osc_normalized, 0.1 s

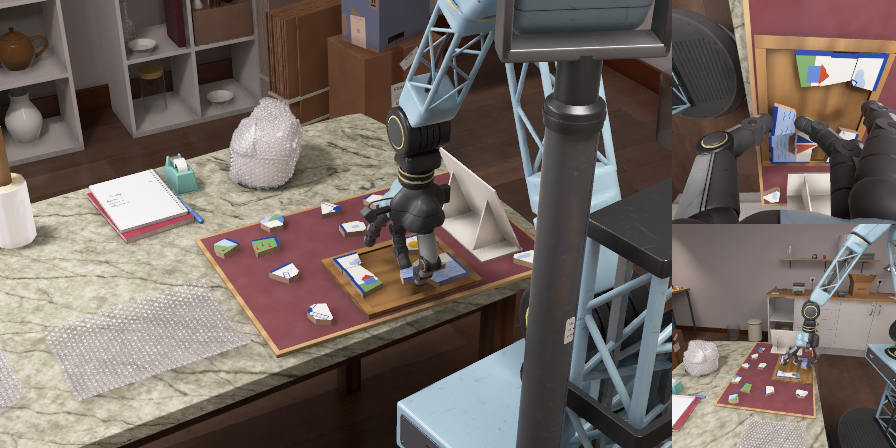R 509 -64 821, 3 0 -100, 98 -18 3, 28, tips 0 -27 176, 30 106 170, 0 25 178, -30 105 171. Base. Camera -690 913 1878, 70 -48 -53, -57 -82 -2

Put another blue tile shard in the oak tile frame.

[-0.010, -0.015, -0.003, -0.004, 0.000, 0.044, 0.82, 0.000, 0.000, 0.000, 0.000, 0.000, 0.000, 0.000, 0.000, 0.000, 0.000, 0.000, 0.000, 0.000, 0.000, 0.000]
